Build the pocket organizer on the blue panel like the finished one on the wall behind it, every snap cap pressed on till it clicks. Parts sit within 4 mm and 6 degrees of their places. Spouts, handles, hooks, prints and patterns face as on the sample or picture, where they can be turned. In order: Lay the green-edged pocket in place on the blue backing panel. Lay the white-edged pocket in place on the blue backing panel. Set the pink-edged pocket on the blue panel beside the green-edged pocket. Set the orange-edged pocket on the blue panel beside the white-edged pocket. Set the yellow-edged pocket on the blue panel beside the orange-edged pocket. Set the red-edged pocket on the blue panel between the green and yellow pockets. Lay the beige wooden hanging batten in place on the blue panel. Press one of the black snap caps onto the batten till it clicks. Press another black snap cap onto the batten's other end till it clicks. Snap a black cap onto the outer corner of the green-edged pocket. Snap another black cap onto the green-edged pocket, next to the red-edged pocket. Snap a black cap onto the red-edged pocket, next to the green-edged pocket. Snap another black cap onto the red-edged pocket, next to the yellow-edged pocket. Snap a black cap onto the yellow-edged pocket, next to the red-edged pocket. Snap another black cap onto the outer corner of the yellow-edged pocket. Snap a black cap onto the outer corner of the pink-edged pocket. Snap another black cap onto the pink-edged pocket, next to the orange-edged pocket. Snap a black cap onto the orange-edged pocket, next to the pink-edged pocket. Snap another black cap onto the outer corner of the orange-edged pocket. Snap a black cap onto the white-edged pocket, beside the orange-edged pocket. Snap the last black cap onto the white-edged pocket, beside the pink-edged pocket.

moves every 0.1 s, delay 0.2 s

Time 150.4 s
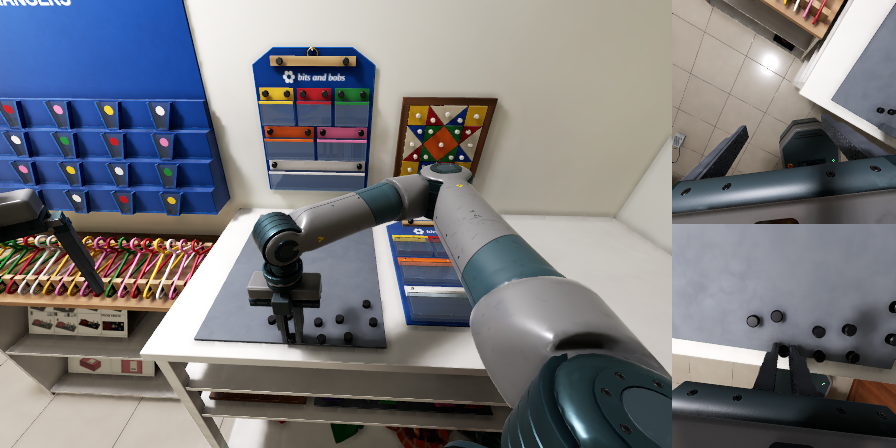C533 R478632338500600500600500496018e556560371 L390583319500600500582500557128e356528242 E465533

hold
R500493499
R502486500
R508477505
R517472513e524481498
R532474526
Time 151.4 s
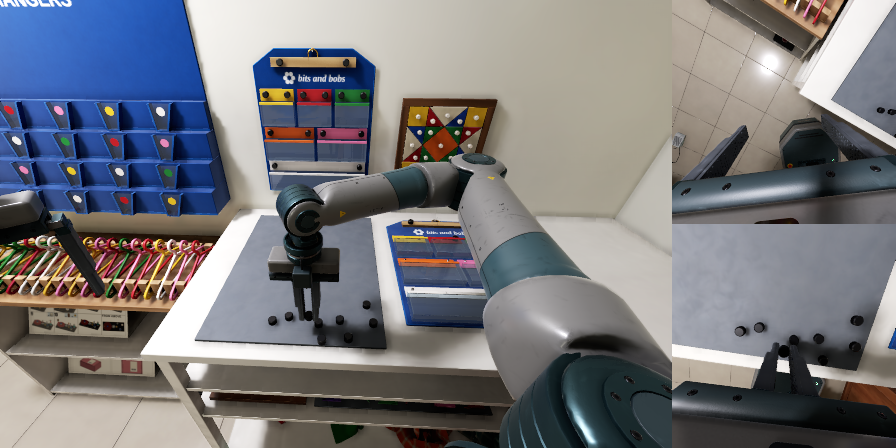C533 R492622350500600500600500496018e575555368 L390584319500600500582500557128e356529242 E465533

R567499556e567500472
R567499556
R566499556
R566499556
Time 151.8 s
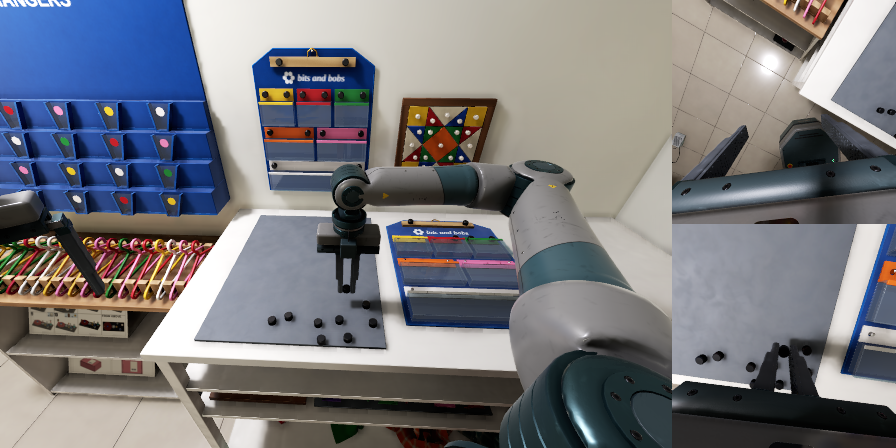C533 R514622369500600499600500496018e598555359 L390584319500600500582500557128e356529241 E465533

R566499556
R566499556
R566499556
R566499555
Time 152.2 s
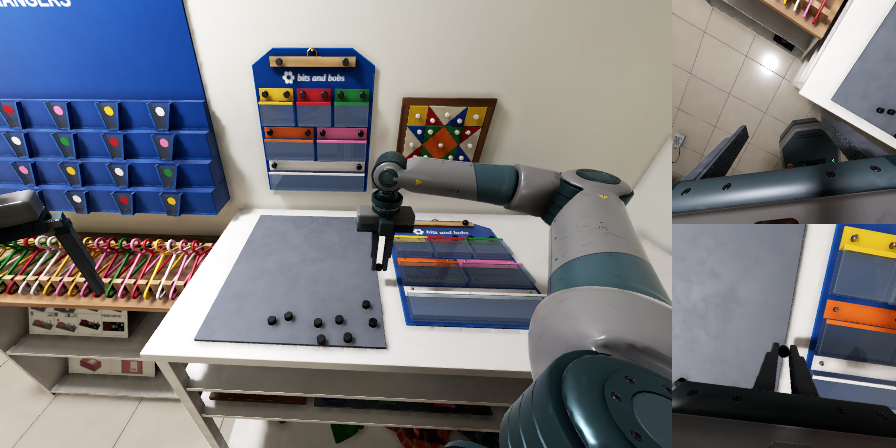C533 R536622388499600499600501496018e612556350 L390584319500600500582500557128e356529242 E465533

R566499556e511499490
R566498556e505498495
R565499556e499498500
R561499552e495499504
